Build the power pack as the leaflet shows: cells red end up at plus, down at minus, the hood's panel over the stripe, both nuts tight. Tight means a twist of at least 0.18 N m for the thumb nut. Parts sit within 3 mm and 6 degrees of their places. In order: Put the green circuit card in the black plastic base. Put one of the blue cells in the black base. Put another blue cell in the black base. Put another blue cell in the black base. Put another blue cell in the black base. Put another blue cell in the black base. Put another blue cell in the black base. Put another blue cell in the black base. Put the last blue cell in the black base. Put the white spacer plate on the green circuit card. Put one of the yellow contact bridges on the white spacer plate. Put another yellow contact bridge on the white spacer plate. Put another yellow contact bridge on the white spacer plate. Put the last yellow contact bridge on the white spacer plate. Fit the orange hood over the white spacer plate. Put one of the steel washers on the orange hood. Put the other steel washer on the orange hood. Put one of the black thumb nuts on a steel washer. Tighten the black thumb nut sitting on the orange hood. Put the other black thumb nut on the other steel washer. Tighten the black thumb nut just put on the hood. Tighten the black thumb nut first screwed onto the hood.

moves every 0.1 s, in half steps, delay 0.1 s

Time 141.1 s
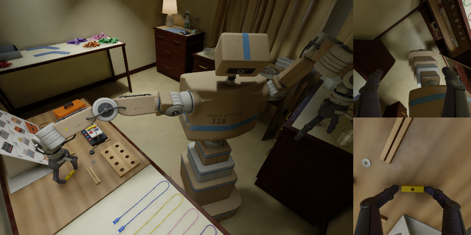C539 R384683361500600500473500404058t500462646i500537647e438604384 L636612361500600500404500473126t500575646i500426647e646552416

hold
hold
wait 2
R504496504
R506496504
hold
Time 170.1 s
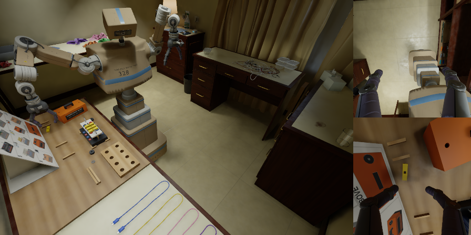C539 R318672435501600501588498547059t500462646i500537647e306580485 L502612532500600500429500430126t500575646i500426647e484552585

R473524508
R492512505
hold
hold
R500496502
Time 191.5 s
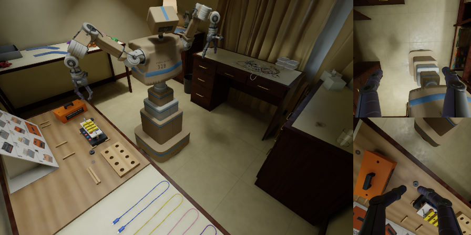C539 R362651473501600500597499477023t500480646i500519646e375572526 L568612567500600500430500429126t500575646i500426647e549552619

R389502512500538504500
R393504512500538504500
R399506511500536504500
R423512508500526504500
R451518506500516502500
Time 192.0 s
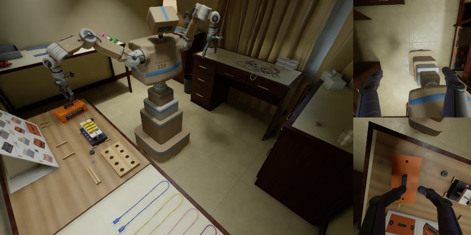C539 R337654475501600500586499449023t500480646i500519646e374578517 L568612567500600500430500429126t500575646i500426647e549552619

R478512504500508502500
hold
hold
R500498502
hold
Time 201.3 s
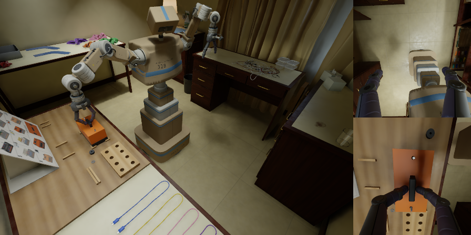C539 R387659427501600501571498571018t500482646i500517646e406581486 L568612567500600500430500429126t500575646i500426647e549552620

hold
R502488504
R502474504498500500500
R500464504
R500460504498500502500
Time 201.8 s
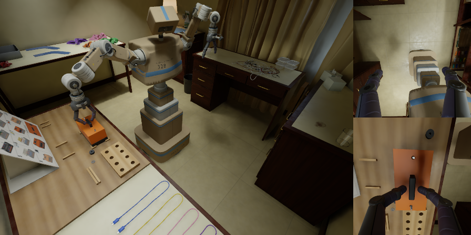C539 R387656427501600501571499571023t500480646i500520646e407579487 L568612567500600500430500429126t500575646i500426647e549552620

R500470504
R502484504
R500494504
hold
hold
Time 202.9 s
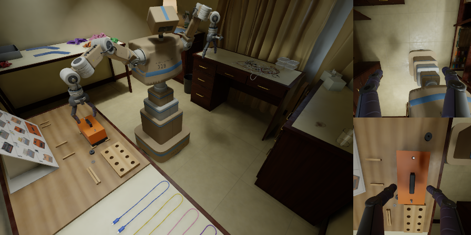C539 R387651427500600500571500571109t500437649i500562650e408577488 L568612567500600500430500429126t500575646i500426647e549552620

Rt500487497
Rt500494498
hold
R500494504t500500499
R500490504t500501500
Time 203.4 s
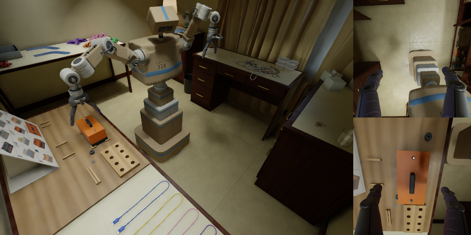C539 R387651427500600500571500571126t500425646i500573647e408577488 L568612567500600500430500429126t500575646i500426647e549552620

hold
hold
hold
B501500499
B504500497
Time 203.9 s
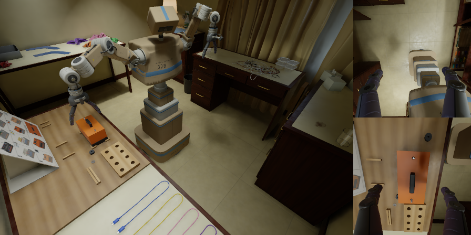C539 R387650427500600500571500571126t500426646i500573647e408577488 L568612567500600500430500429126t500575646i500426647e550552620

B508500493
R502496502 B513499489
R502496502 B518498486
B521498482
B526497478
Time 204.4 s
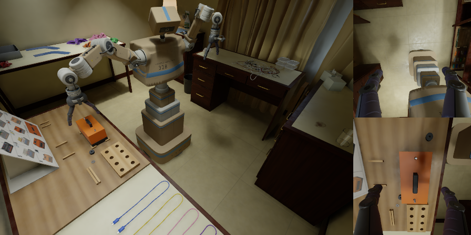C539 R384650424500600500574500568126t500426646i500573647e408577485 L572612557500600500427500432126t500575646i500426647e555552610

B530497476
B534496473
B536496470
B540495466
B542495465
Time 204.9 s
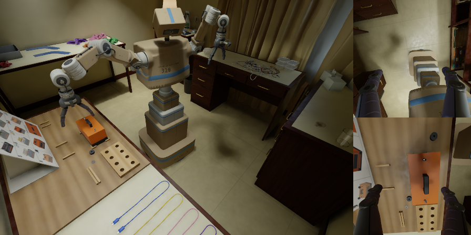C539 R376650420500600500581500558126t500426646i500573647e407577478 L578612529500600500419500441126t500575646i500426647e567552587

B546495462
B547495461
B549494459
B549494459
B551494457
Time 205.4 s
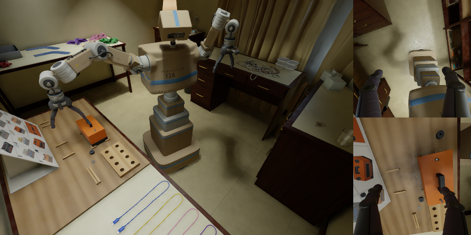C539 R366650415500600500589500546126t500426646i500573647e405577468 L581612494500600500411500454126t500575646i500426647e579552553

B552493456
B551493457
B550494459
B549494459
B549494459
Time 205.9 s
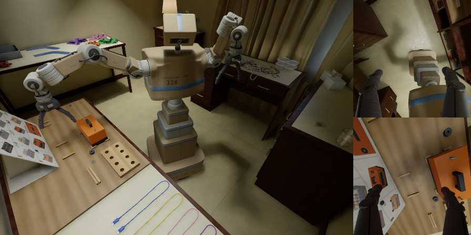C539 R355650413500600500595500532126t500426646i500573647e400577459 L579612459500600500406500467126t500575646i500426647e586552515

B547495461
B545495462
B543495464
B540495467
B537496470
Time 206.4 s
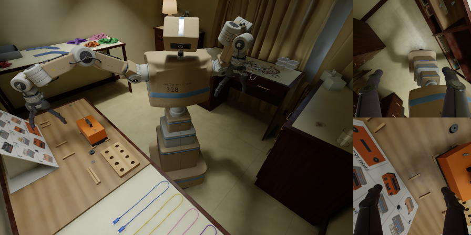C539 R344650411500600500598500519126t500426646i500573647e396577451 L573612427500600500402500480126t500575646i500426647e587552481

B533496472
B530497475
B525497479
B522498481
B517498486
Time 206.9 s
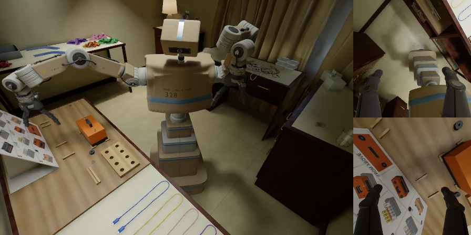C539 R337650411500600500599500511126t500426646i500573647e392577446 L567612407500600500401500489126t500575646i500426647e585552460

B513499489
B509499493
hold
hold
hold
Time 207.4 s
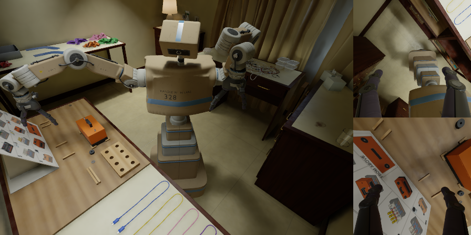C539 R336650411500600500600500508126t500426646i500573647e391577445 L565612402500600500400500491126t500575646i500426647e585552454

hold
hold
hold
hold
R525478494t500503500i500497500
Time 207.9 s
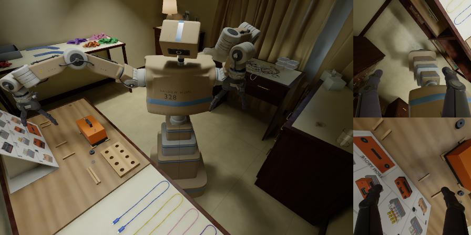C539 R336650411500600500600500508126t500426646i500573647e391577445 L565612401500600500400500491126t500575646i500426647e584552454

R549464482t500512500i500489500
R577474467i500489500
R593500461t500510499i500490499
R601514457t500507499i500490499
R603516457t500506500i500489500
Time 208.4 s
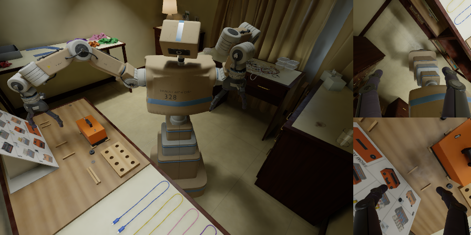C539 R358649401499600500600501508100t500441646i500557647e398568447 L565612402500600500400500491126t500575646i500426647e584552454

R604516455t500506500i500488500e504498496
R604516455t500506500i500488499e493512491
R603518457t500507500i500488496e489520483
R601518457t500507500i500488490e498520474
R604518455t500508500i500487485e505518464
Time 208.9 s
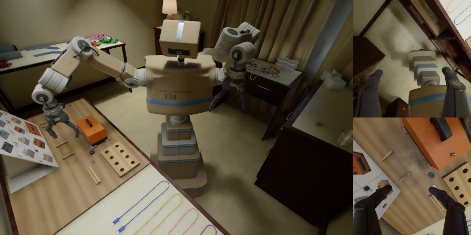C539 R382653390499600500600501508074t500450646i500540643e398569444 L565612402500600500400500491126t500575646i500426647e584552454

R601520457t500508497i500489487e511520459
R591538460t500508494i500490493
R575560467t500508491i500490498
R545580481t500511488i500495500
R520592495t500511490i500495500
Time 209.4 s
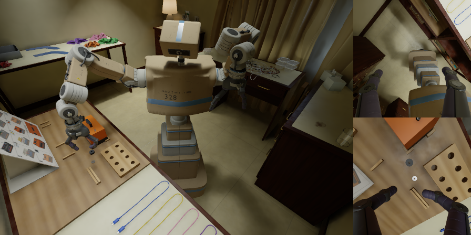C539 R403667381499600501600501508045t500463637i500525631e401576433 L565612401500600500400500491126t500575646i500426647e584552454

R504576502t500509493i500496500
R500550502t500507497
R502526502t500505499
Rt500505500
Rt500505499i500498499
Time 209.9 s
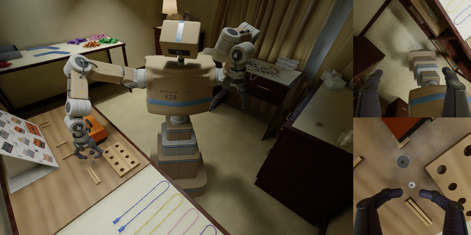C539 R404680381500600500600500508029t500475630i500521631e399582430 L565612402500600500400500491126t500575646i500426647e584552454

R500498504t500506498i500494497
Rt500500499i500498499
Rt500500501i500502501
R502496502
Ri500503501
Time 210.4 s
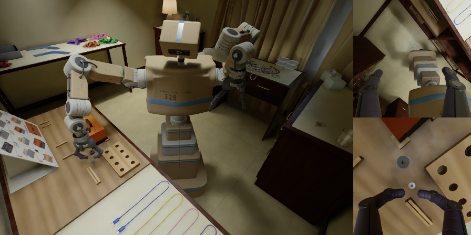C539 R404680381500600500600500508025t500478630i500520630e398582430 L565612401500600500400500491126t500575646i500426647e584552454

R502502502
R500514500
R498524500
R500524502
R502518502
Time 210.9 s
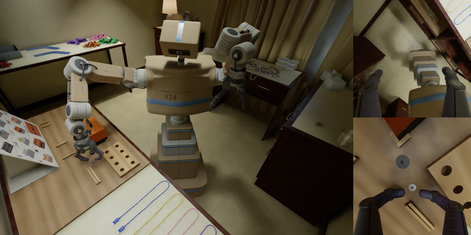C539 R403685380500600500600500508026t500478630i500521631e398585429 L565612401500600500400500491126t500575646i500426647e584552454

R502514502
R502510502
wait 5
R500496502
hold
hold
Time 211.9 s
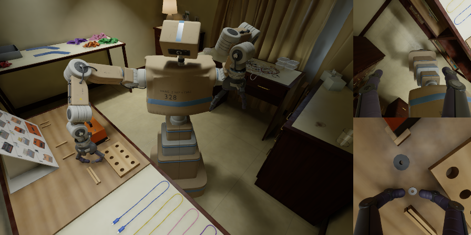C539 R403687380500600500600500508026t500478630i500521631e398586428 L565612402500600500400500491126t500575646i500426647e584552454

hold
Rt500506500i500495500
hold
Ri500495500
Rt500503500i500495500
Rt500502500i500495500
Rt500502500i500495500
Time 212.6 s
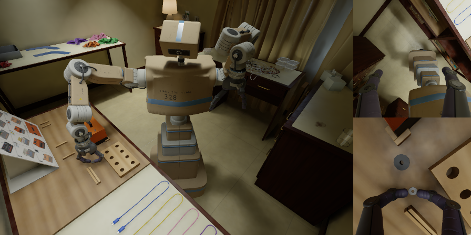C539 R403687380500600500600500508014t500485630i500515631e398586428 L565612402500600500400500491126t500575646i500426647e584552454

Rt500503500i500495500
Rt500499500i500499500
Rt500501499i500497498
Rt500502497i500495496
Rt500503498i500495497
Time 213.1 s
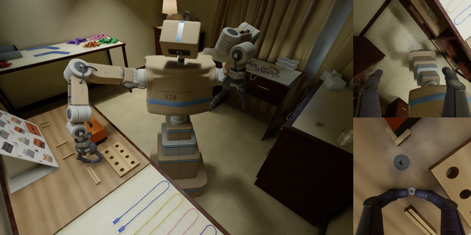C539 R403687380500600500600500508011t500485630i500512631e398586428 L565612401500600500400500491126t500575646i500426647e584552454

Rt500504498i500494497
Ri500495498
hold
hold
R502494502
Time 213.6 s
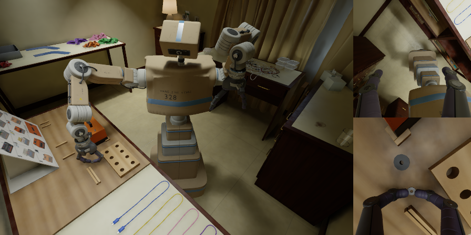C539 R403687380500600500600500508011t500485630i500512631e398586428 L565612402500600500400500491126t500575646i500426647e584552454

R502490502
R502486502t500503499i500495498
R502480502
R502472502i500496498
R502464502
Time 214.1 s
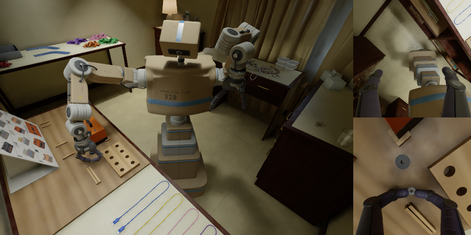C539 R403684380500600500600500508010t500485631i500512631e398584429 L565612402500600500400500491126t500575646i500426647e584552454

R502454502
R502450504
R502458504
R502468502
Rt500502498
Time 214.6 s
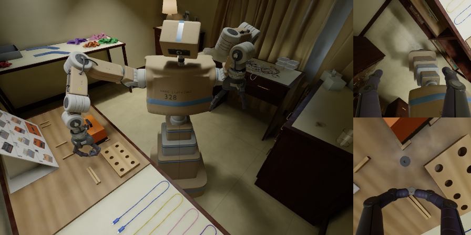C539 R403673380500600500600500509010t500485631i500512631e399579432 L565612402500600500400500491126t500575646i500426647e584552454

R502492502
hold
hold
R500478524500496500500
R499458546500494500500
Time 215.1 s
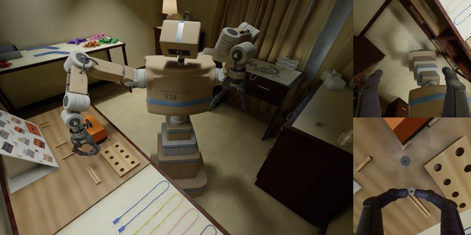C539 R403672382500600500600500509011t500485630i500512631e399578434 L565612401500600500400500491126t500575646i500426647e584552454

R497444566500490500500
R497438574500488500500
R494438580500488500500
R494444582502488500500
R496454584502488500500
